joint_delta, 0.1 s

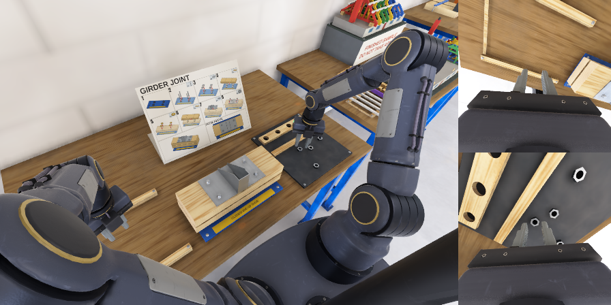R joints 24 37 -2 99 -28 39 -142, 439 -390 40, 0 0 -100, -68 -73 0, 29. L joints 13 12 -1 114 -25 52 21, 376 325 172, 0 0 -100, 35 -94 0, 29. Torso joints 582. Base. Camera 33 234 760, 54 -36 -76, -52 -85 3

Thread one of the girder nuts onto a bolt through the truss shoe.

R499500498500501498506500 B500500500
